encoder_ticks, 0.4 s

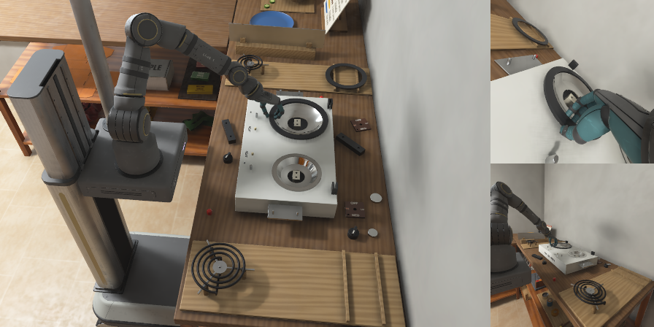R joints -88 36 -56 115 16 11 32, 460 250 92, 6 4 -100, 100 0 6, 14, tips 12 27 104, 19 54 105, 3 54 104. Torso joints 569. Base. Camera 485 -921 1140, -7 67 -74, 100 9 0
1049,2454,1405,3361,2227,2174,2408,14,12,27,104,19,54,105,3,54,104,569,0,0,2048

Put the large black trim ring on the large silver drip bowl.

1049,2455,1406,3361,2228,2172,2409,17,12,25,104,19,56,104,3,56,104,569,0,0,2048
